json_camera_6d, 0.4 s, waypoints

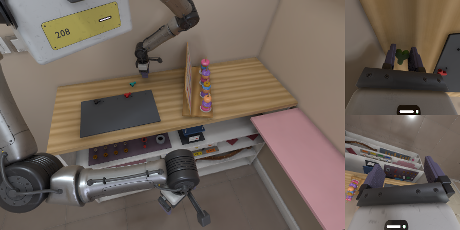R 18 239 583, -1 65 76, -73 52 -45, 94. L -173 -265 1257, 2 59 81, -7 81 -59, 31. Base. Camera 1679, 1 -65 -76
{"right": {"position": [0.018, 0.239, 0.583], "rotation": [0.687, 0.559, -0.464, -0.726, 0.518, -0.452], "gripper": 0.094}, "left": {"position": [-0.173, -0.265, 1.257], "rotation": [0.997, 0.044, -0.059, -0.070, 0.807, -0.586], "gripper": 0.031}, "base": [0.000, 0.000, 0.000]}

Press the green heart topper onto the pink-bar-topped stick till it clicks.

{"right": {"position": [0.018, 0.239, 0.582], "rotation": [0.687, 0.559, -0.464, -0.726, 0.517, -0.452], "gripper": 0.094}, "left": {"position": [-0.110, -0.312, 1.249], "rotation": [0.907, -0.419, -0.038, 0.405, 0.894, -0.193], "gripper": 0.028}, "base": [0.000, 0.000, 0.000]}
